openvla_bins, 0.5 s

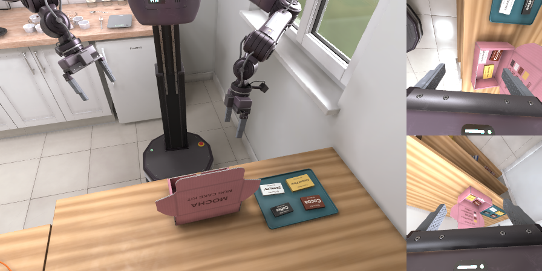R -343 -158 828, 40 78 47, 50 -62 60, 110. L 106 -33 898, -14 87 48, 25 50 -83, 110. Base. Camera 849, 2 -69 -73

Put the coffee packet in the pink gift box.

128 128 128 128 128 128 255 156 112 143 150 129 120 255 128 128 128
